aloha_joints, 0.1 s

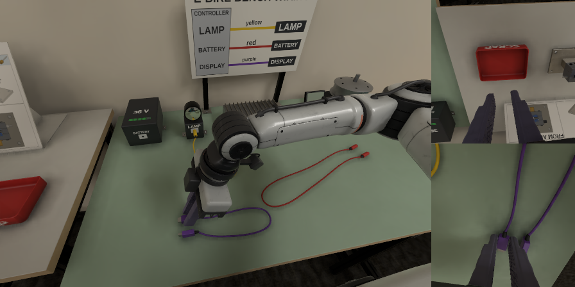R joints 84 36 -92 123 82 -67 1, 355 -15 21, 3 36 -93, -100 7 0, 19. L joints 124 80 -90 112 95 -98 33, 439 401 258, 42 0 -91, 0 100 0, 26. Torso joints 318. Base. Head -16 44. Camera 149 -23 451, 69 -20 -69, -28 -96 0
[2.160, 1.393, -1.564, 1.950, 1.657, -1.710, 0.568, 0.20, 1.469, 0.630, -1.606, 2.144, 1.438, -1.161, 0.022, 0.15, 0.318, 0.000, 0.000, 0.000, -0.279, 0.767]

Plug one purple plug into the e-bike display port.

[2.160, 1.394, -1.564, 1.950, 1.657, -1.710, 0.568, 0.20, 1.469, 0.630, -1.606, 2.144, 1.438, -1.162, 0.022, 0.11, 0.318, 0.000, 0.000, 0.000, -0.281, 0.766]
